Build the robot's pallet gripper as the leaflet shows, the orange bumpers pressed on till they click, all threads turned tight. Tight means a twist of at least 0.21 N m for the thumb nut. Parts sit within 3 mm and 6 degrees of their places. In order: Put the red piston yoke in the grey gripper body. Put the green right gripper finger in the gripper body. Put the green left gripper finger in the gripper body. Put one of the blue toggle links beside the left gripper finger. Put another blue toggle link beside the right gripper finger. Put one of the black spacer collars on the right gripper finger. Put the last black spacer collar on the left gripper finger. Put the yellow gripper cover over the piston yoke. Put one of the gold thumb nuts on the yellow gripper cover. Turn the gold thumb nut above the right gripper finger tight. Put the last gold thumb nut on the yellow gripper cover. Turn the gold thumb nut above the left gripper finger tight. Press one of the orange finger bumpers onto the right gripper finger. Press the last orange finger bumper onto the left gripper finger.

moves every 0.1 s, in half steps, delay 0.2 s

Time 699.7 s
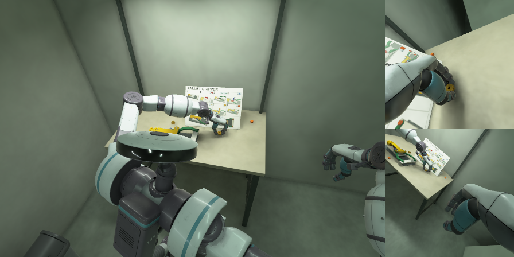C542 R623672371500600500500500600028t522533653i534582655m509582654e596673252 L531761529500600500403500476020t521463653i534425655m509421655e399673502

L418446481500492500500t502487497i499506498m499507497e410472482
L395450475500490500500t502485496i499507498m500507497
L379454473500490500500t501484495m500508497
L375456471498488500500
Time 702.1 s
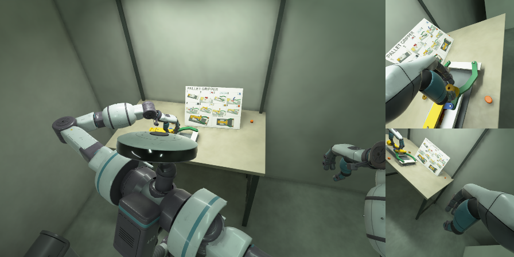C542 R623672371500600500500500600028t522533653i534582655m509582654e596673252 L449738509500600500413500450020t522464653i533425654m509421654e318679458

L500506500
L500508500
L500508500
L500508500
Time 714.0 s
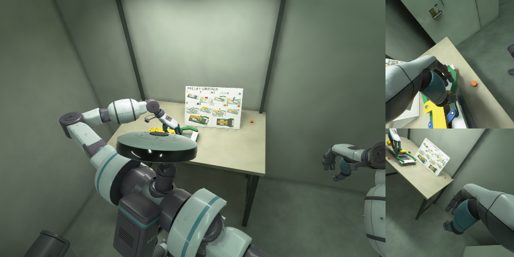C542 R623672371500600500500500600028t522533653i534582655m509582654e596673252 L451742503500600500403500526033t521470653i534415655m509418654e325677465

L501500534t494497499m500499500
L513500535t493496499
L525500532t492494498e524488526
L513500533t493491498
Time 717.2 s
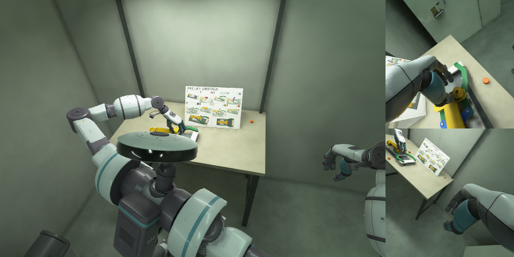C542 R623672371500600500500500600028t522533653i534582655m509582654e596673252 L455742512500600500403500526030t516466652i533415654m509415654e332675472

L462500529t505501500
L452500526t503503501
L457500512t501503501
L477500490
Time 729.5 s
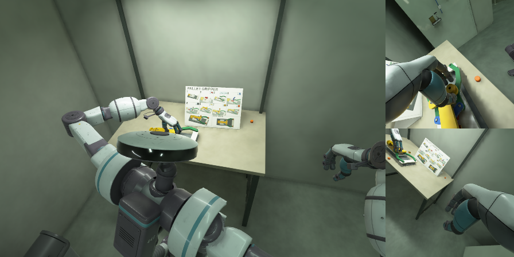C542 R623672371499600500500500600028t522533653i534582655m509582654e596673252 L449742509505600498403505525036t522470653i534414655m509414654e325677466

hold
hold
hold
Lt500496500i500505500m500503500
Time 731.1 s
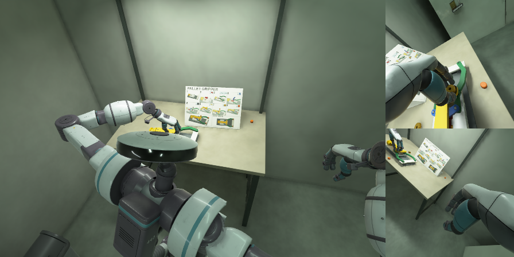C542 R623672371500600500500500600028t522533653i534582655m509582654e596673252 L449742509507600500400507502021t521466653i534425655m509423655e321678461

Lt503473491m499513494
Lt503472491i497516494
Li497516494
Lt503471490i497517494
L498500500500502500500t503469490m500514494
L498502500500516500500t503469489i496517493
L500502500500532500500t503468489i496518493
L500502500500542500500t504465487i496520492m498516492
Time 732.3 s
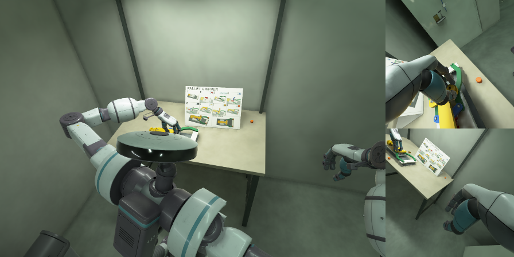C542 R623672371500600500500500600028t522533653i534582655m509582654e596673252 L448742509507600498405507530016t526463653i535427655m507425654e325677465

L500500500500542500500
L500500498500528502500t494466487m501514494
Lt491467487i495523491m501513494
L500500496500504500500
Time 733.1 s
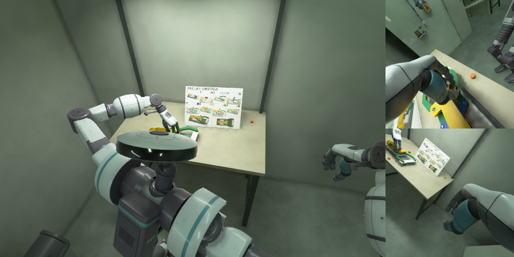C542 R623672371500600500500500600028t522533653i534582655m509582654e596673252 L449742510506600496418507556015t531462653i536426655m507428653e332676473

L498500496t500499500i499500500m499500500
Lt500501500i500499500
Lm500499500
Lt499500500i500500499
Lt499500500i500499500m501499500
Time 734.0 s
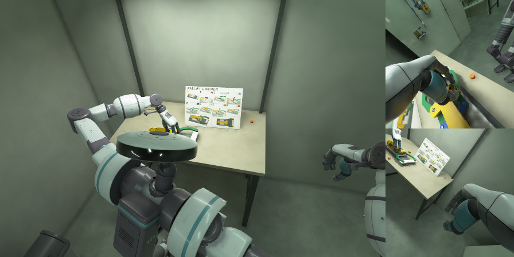C542 R623672371500600500500500600028t522533653i534582655m509582654e596673252 L449742509506600496418507557022t531466653i536422655m507423654e332676473

Lt496499500m501498500
Lt498497500
hold
Lt499499500i500501500
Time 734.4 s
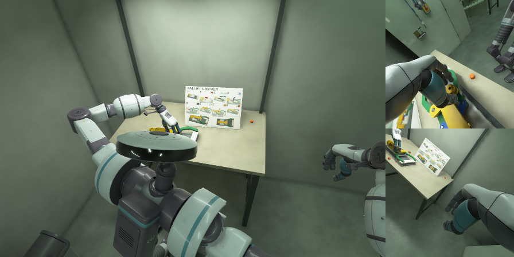C542 R623672371500600500500500600028t522533653i534582655m509582654e596673252 L448742509506600496418507557039t523473653i534414654m509413654e332676473

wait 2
L500484500
L502466502500498500500
L507450507500490500500
L511446515500478500500
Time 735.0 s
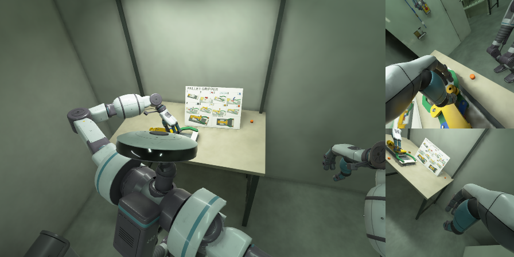C542 R623672371500600500500500600028t522533653i534582655m509582654e596673252 L448740509506600496418507557036t522470653i534414654m509414654e332676473

L518450526500462500500
L523460534500450500500
L529472538500442500500
L530484540500440500500
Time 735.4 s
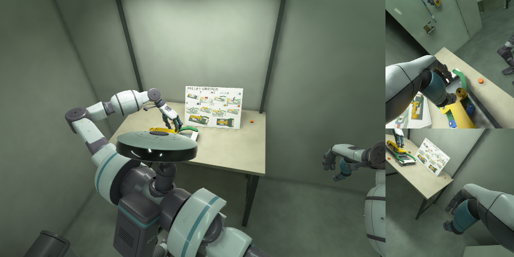C542 R623672371500600500500500600028t522533653i534582655m509582654e596673252 L451730513506600497409507541036t522470653i534414654m509414654e331675472

Re500502500 L527496536502446498500e493492495
L523506532502454498500
L518518522502466498500
L511530515502476500500
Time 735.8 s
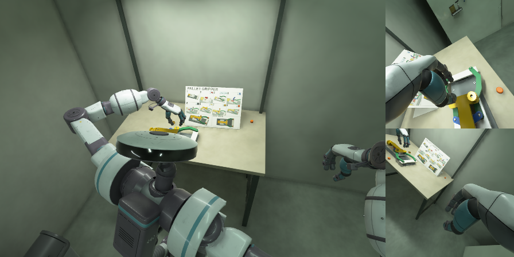C542 R623672371500600500500500600028t522533653i534582655m509582654e596673252 L457727520506600499400506503036t522470653i534414654m509414654e330674470

L507526507
L502512502502496500500
hold
hold
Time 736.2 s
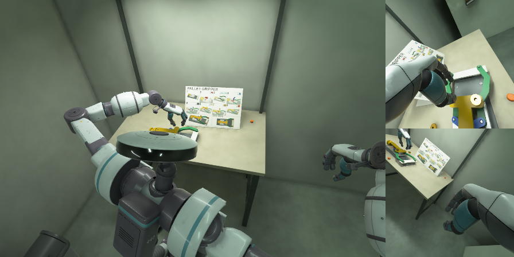C542 R623672371500600500500500600028t522533653i534582655m509582654e596673252 L459732523506600500401506489036t522470653i534414654m509414654e330674471

hold
B500502500
B502506500
B504513500
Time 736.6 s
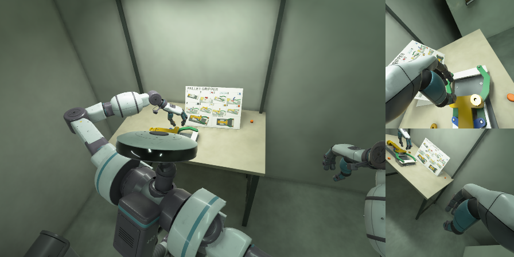C542 R623672371500600500500500600028t522533653i534582655m509582654e596673252 L459731523506600501401507489036t522470653i534414654m509414654e330674470

B507520500
B509526500
B510531500
B511535500
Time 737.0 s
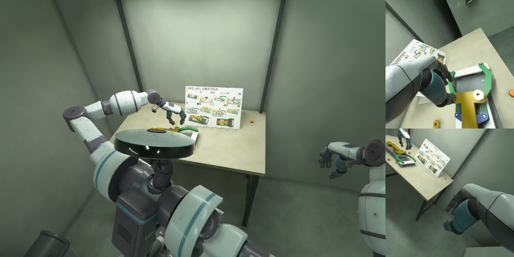C542 R620672375499600500500500600028t522533653i534582655m509582654e593673256 L456731527506600501401506489036t522470653i534414654m509414654e327674474

B512537500
B513537500
B512536500
B511534500
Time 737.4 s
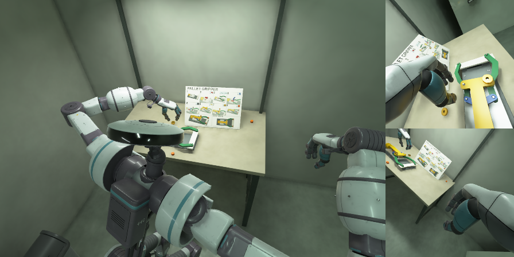C542 R611672387500600500500500600028t522533653i534582655m509582654e585673267 L447731540506600501401507489036t522470653i534414654m509414654e319674486

B510531500
B508526500
B506520500
B504513500
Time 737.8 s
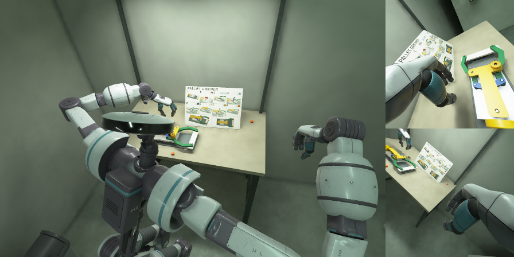C542 R602672399500600500500500600028t522533653i534582655m509582654e576673279 L438732552507600501401507489036t522470653i534414654m509414654e310674497

hold
hold
hold
hold
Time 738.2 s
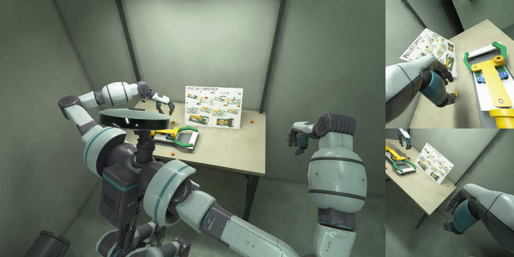C542 R599672403500600500500500600028t522533653i534582655m509582654e573673284 L435732556507600501401507489036t522470653i534414654m509414654e307674503

hold
hold
hold
hold
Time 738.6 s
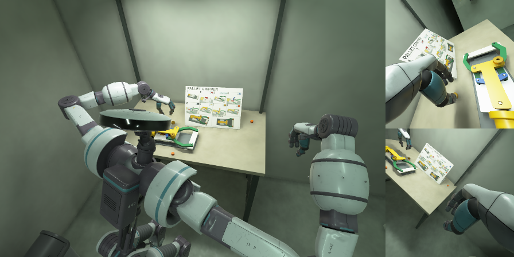C542 R600672402500600500500500600028t522533653i534582655m509582654e573673284 L436731555506600501401506489036t522470653i534414654m509414654e307674502

hold
hold
hold
L507510507500488502500t500503500i500497500m500497500
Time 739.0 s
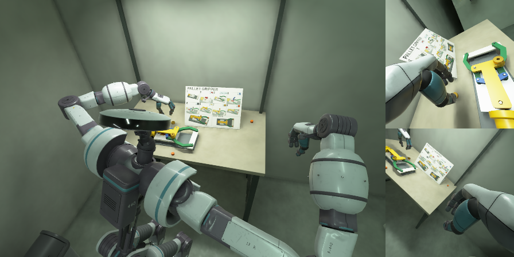C542 R600672402500600500500500600028t522533653i534582655m509582654e573673284 L436731555506600501401506489036t522470653i534414654m509414654e307674502

L516522517500474502500
L524536524498462504500
L527546528499454506500
L529558530499452506500
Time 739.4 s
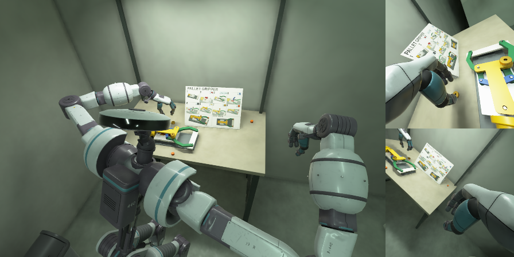C542 R600672403500600500500500600028t522533653i534582655m509582654e573673284 L437734557505600501403505478041t521473653i534412654m509411654e308674503

L527564528498456504500
L518564521500468504500
L511554511500480502500e520500516
L504532504
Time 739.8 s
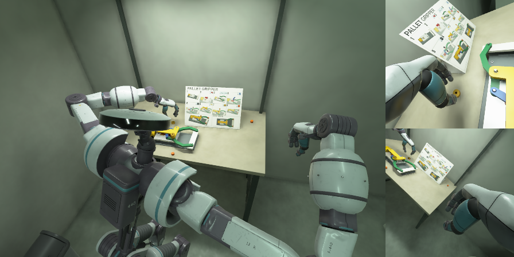C542 R600672403500600500500500600028t522533653i534582655m509582654e573673284 L442746563501600499414500449042t521473653i534411654m509411654e314674508

hold
L498500500502500500500
L500500500
hold
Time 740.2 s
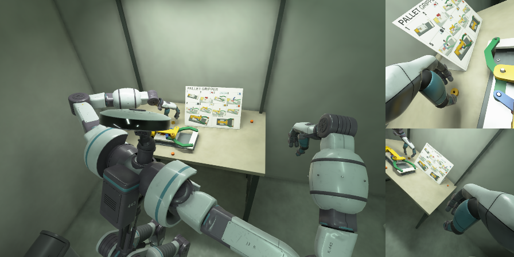C542 R600672403500600500500500600028t522533653i534582655m509582654e573673284 L443751564500600499417500444042t521473653i534411654m509411654e316674511

L500510502
L496524504
L494536505
L496540504
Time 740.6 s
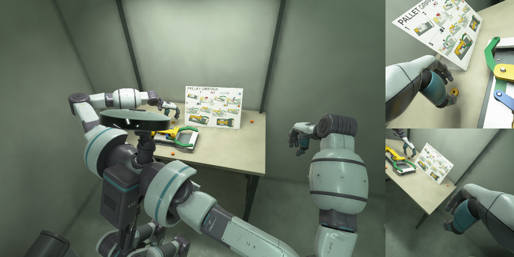C542 R600672403500600500500500600028t522533653i534582655m509582654e573673284 L443753564500600500417500444042t521473653i534411654m509411654e316674511

L498538502
L500530502
L498520500
L500512500
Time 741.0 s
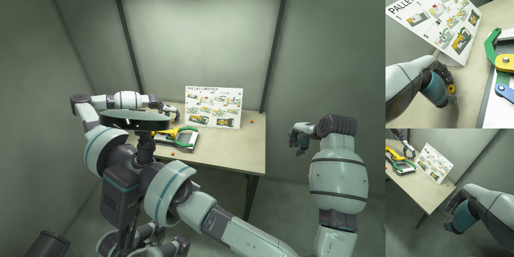C542 R600672403500600500500500600028t522533653i534582655m509582654e573673284 L443760565500600500417500444042t521473653i534411654m509411654e317676511

L500506500
hold
hold
Lt500497500i500501500m500501500
Lt500494500i500504500m500504500
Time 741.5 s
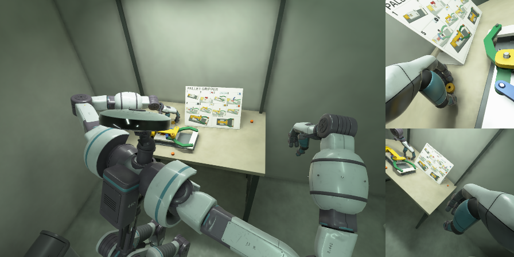C542 R600672402500600500500500600028t522533653i534582655m509582654e573673284 L442762565500600500417500444042t521473653i534411654m509411654e318677512

hold
Lt500494500i500504500m500504500
Lt500495500i500504500m500504500
Lt500495499i500504500m500504500
Lt500494499i500504500m500504500
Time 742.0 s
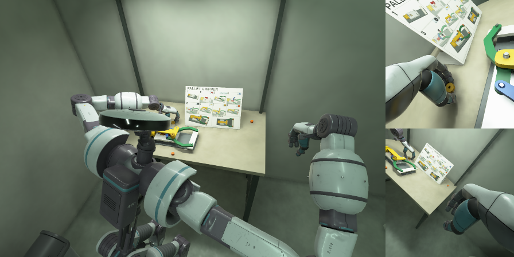C542 R600672402500600500500500600028t522533653i534582655m509582654e573673284 L442762565500600500417500444033t521469654i534416654m509415654e318677512

Lt500495500i500504500m500504500
Li500504500m500504500
Lt500501500i500499500m500499500
Lt501495498i499502499m500502499
Lt501489497i499505498m500504498
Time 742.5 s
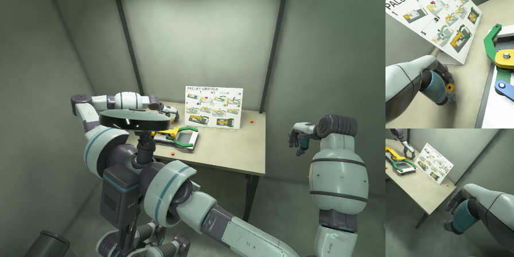C542 R600672402500600500500500600028t522533653i534582655m509582654e573673284 L442762565500600500417500444024t521465654i534421655m509420655e318677512

Lt501485496i499507498m500507498
hold
Li499507499
hold
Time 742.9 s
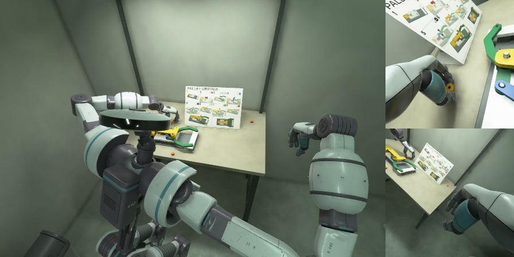C542 R600672402500600500500500600028t522533653i534582655m509582654e573673284 L442762565500600500417500444021t522463653i533421654m509421654e318677512

hold
Li499506498
L500494500
L500476500
L503454492
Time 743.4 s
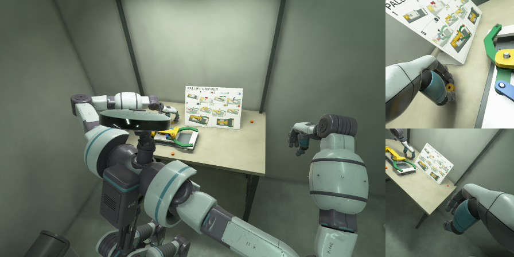C542 R600672402500600500500500600028t522533653i534582655m509582654e573673284 L442762565500600500417500444021t521463653i533422655m509421654e318677512

L508436477
L514428453500502500500
L522426430500504500500e487480491
L528428411500506500500
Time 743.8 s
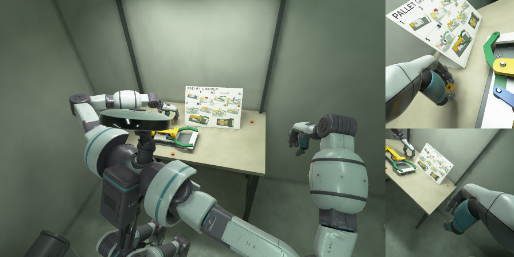C542 R600672403500600500500500600028t522533653i534582655m509582654e573673284 L443755563500600500417500444021t521463653i533421654m509421654e316676510

L532432403500506500500
L532444403498506502500
L528458409498506502500
L524478426
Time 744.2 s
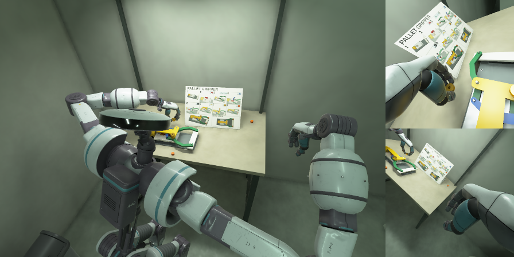C542 R600672402499600500500500600028t522533653i534582655m509582654e573673284 L448740547501600501415501447021t521463653i533421654m509421654e314673509

L517502444498504500500
L511514467
L505512486
L502504496
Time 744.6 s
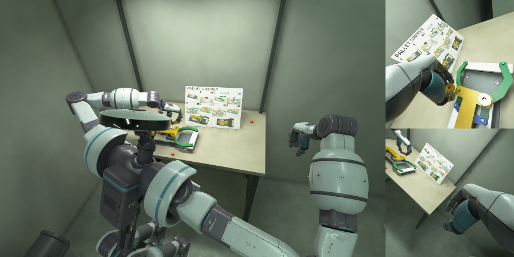C542 R600672402500600500500500600028t522533653i534582655m509582654e573673284 L453735531500600501414500449021t521463653i533421654m509421654e316672510

hold
hold
L502508500
L502516500
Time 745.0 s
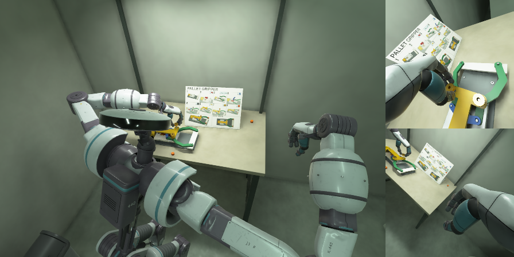C542 R600672403500600500500500600028t522533653i534582655m509582654e573673284 L454737529500600500413500450021t521463653i533421654m509421654e316672510

L500518500
L500512500
L500508500
L500508500
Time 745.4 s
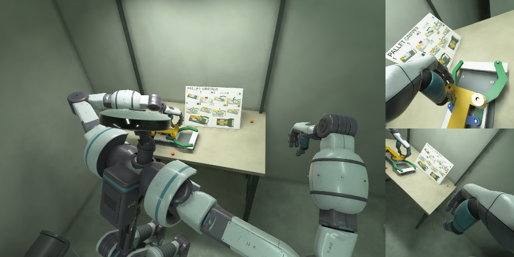C542 R600672403500600500500500600028t522533653i534582655m509582654e573673284 L454739529500600500413500450021t521463653i533421654m509421654e317673511

L500508500e502494502
L500508500
Lt502487497m499507497
hold
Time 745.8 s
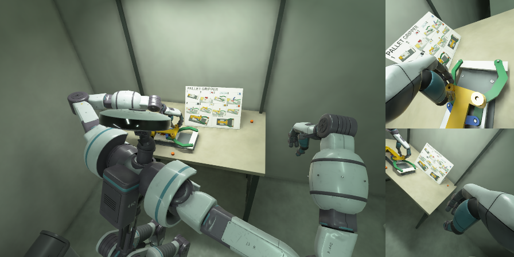C542 R600672403500600500500500600028t522533653i534582655m509582654e573673284 L454741529500600500413500450021t521463653i533422654m509421654e317673511

hold
L500502498500522500500
L500502498500544500500
L500502500500560500500
L500502500500566500500
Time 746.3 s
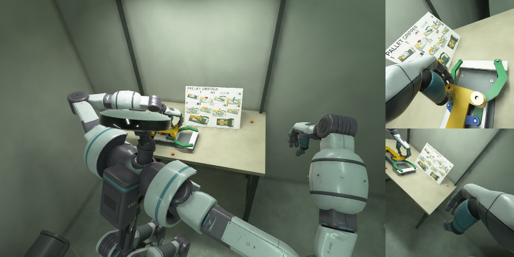C542 R600672403500600500500500600028t522533653i534582655m509582654e573673284 L454741529500600500411500454021t521463653i533422654m508421654e317672511

L500502500498570500500
L500502498498570500500e524492518
L500502498498564500500
L500502498498540500500
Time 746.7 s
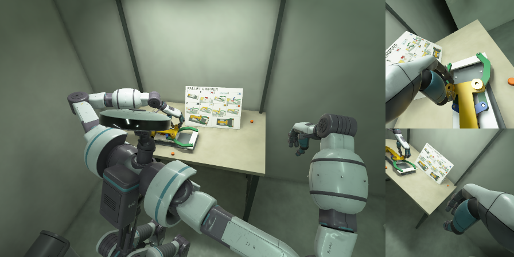C542 R600672403500600500500500600028t522533653i534582655m509582654e573673284 L453741529500600501400500497020t522463653i533422654m508421654e317673511

hold
hold
Lt500488497i500505499m501505498
Lt500495499i500502500m500502500
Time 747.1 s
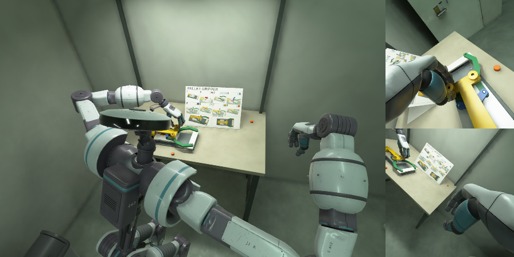C542 R600672403500600500500500600028t522533653i534582655m509582654e573673284 L453741529501600500403501526020t522463653i533422654m508422654e321672514

Lt501500500i500499500m499500500
Lt501501500m499500500
Li500499500m500499500
Lt500501500i500499500
